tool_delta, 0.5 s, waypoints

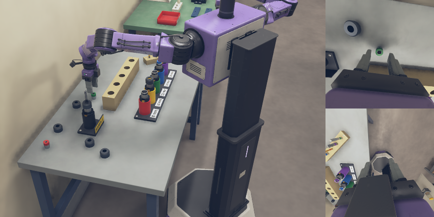R 350 852 1994, 0 100 0, 100 0 -1, 54. L -346 1058 1595, 0 100 0, 30 0 95, 48. Base. Camera 1125, 1 60 80, 100 -1 0

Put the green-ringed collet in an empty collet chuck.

R500500500 L498500528500500500493
